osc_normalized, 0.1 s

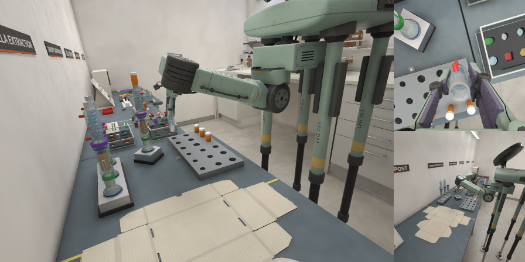R 519 -348 934, 20 -6 -98, -28 -96 0, 33. Base. Camera 758 586 1200, -34 -87 -36, -91 40 -8

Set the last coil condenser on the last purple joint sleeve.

[0.098, -0.014, 0.070, 0.000, 0.000, 0.000, 0.51, 0.000, 0.000, 0.000]
